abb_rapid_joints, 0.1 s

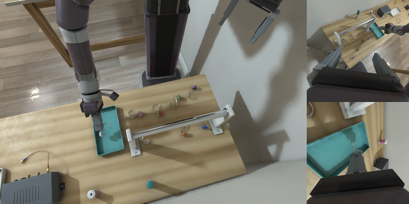R joints 34 55 79 31 134 32 -74, 480 -368 881, 68 0 -73, 73 0 68, 2. L joints 14 0 34 144 118 41 14, 322 120 1179, 46 -48 -75, -60 -79 14, 94. Torso joints 921. Camera 681 -178 1557, -39 6 -92, 12 99 1
T_ROB_R: MoveAbsJ [33.8,55.3,79.1,30.9,133.5,31.6,-74.0], vmax, fine, tool0;
T_ROB_R: g_MoveTo 1.9;
T_ROB_L: MoveAbsJ [13.9,0.3,33.6,144.3,118.3,41.0,14.2], vmax, fine, tool0;
T_ROB_L: g_MoveTo 94.0;
Set_torso [921.1];

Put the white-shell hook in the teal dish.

T_ROB_R: MoveAbsJ [33.7,59.9,77.4,28.3,134.3,31.6,-74.7], vmax, fine, tool0;
T_ROB_R: g_MoveTo 0.0;
